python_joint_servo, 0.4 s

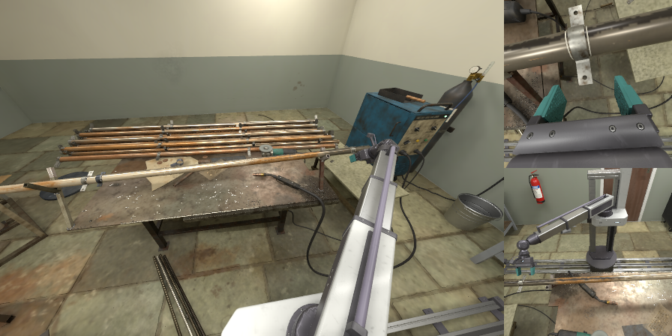R joints 45 200 200 31 -65 -55, 728 -565 184, 64 2 -77, 4 -100 0, 79. Torso joints 576. Camera 40 158 748, 77 -11 -63, -14 -99 0
arm.servo_j([0.792, 0.200, 0.200, 0.548, -1.126, -0.957])
arm.gripper.move(0.079)
torso.move(0.576)

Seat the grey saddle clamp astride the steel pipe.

arm.servo_j([0.868, 0.175, 0.175, 0.602, -1.158, -1.039])
arm.gripper.move(0.094)
torso.move(0.575)
